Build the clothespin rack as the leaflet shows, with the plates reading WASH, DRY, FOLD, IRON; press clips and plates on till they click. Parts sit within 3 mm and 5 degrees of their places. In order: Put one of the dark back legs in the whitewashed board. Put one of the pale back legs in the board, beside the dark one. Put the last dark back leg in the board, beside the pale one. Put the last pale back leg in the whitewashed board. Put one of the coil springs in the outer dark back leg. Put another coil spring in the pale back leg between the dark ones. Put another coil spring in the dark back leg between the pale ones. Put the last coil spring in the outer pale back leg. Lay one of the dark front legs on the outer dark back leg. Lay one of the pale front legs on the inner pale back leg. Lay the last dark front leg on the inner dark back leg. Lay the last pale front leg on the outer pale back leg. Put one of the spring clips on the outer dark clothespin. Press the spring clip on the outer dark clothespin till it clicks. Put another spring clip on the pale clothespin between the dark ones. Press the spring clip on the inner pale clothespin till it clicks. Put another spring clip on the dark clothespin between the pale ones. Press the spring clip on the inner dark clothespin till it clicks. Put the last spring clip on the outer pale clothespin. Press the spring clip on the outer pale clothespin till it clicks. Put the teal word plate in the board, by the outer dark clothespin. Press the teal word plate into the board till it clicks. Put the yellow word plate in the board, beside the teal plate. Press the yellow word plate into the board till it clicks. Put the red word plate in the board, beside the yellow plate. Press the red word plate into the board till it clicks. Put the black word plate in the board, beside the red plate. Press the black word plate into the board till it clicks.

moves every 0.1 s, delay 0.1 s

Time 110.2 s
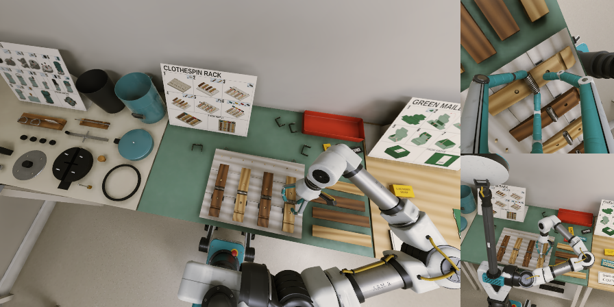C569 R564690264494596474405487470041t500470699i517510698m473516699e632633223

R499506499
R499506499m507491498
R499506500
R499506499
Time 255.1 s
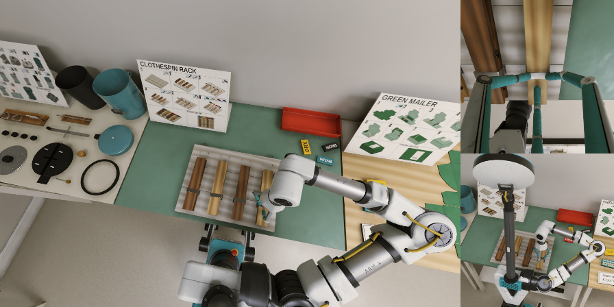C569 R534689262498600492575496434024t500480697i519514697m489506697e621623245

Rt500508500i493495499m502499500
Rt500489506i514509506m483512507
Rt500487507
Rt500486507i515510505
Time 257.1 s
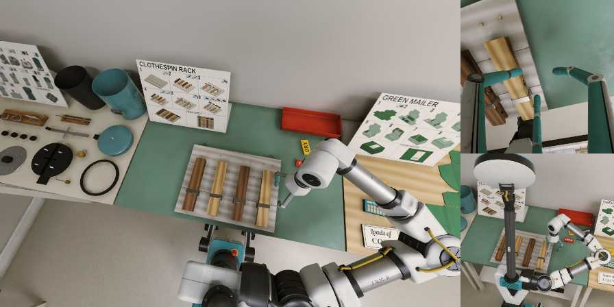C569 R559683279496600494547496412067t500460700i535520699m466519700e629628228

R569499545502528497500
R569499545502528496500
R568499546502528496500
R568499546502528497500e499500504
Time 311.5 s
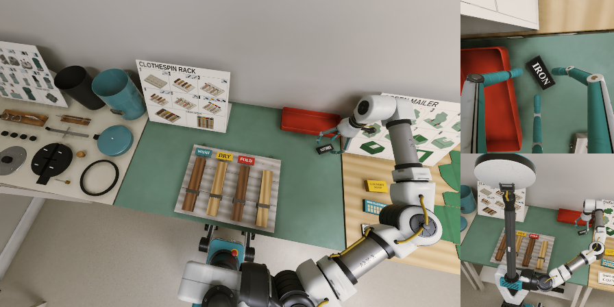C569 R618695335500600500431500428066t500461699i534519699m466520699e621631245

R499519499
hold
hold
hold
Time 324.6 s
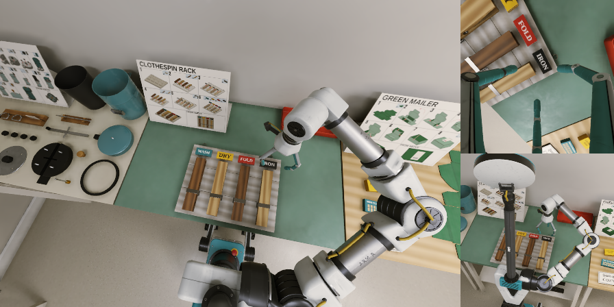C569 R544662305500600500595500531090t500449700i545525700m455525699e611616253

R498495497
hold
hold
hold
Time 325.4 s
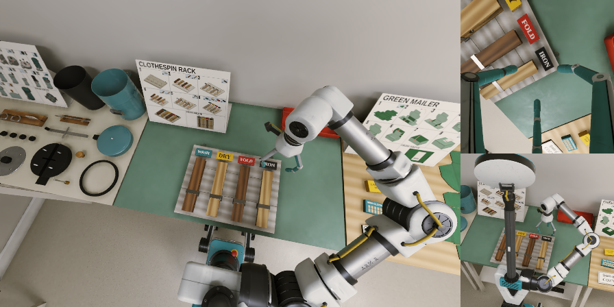C569 R544659303500600499595500531090t500449700i545525700m455525699e611612251

hold
hold
hold
hold
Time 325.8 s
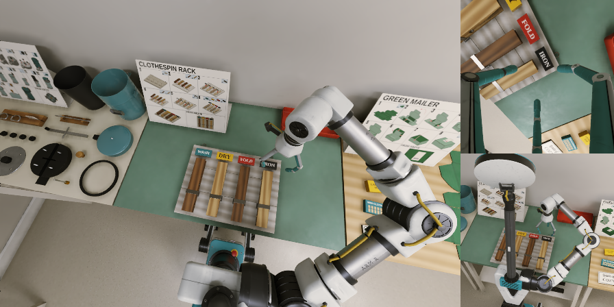C569 R544659303500600499595500531090t500449700i545525700m455525699e611612251

hold
hold
hold
hold
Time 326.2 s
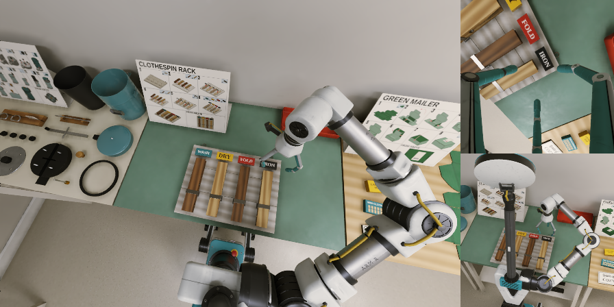C569 R544659303500600499595500531090t500449700i545525700m455525699e611612251

done
